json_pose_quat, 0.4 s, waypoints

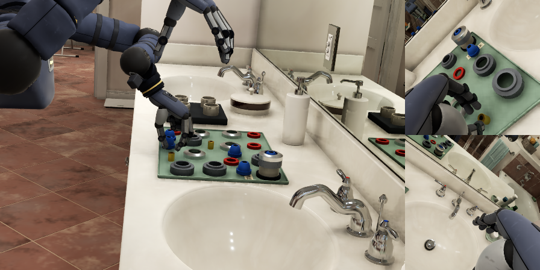R 391 -420 335, 0 0 -100, 98 -20 0, 96, tips 15 -12 123, 21 106 124, 4 106 125, -13 107 122, -28 104 102. L 423 -74 48, 0 0 -100, -96 26 0, 16, tips 16 -31 124, 23 -62 125, 7 -62 125, -10 -40 66, -21 -39 60. Base. Camera 202 -1426 497, 21 93 -29, 98 -19 8
{"right": {"position": [0.391, -0.420, 0.335], "rotation": [0.002, -0.774, -0.634, 0.001], "gripper": 0.096, "thumb": [0.015, -0.012, 0.123], "index": [0.021, 0.106, 0.124], "middle": [0.004, 0.106, 0.125], "ring": [-0.013, 0.107, 0.122], "little": [-0.028, 0.104, 0.102]}, "left": {"position": [0.423, -0.074, 0.048], "rotation": [0.000, -0.607, 0.795, 0.001], "gripper": 0.016, "thumb": [0.016, -0.031, 0.124], "index": [0.023, -0.062, 0.125], "middle": [0.007, -0.062, 0.125], "ring": [-0.010, -0.040, 0.066], "little": [-0.021, -0.039, 0.060]}, "base": [0.000, 0.000, 0.000]}

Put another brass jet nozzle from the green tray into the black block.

{"left": {"position": [0.424, -0.073, 0.028], "gripper": 0.022, "thumb": [0.015, -0.028, 0.124], "index": [0.023, -0.065, 0.125], "middle": [0.007, -0.065, 0.125]}}
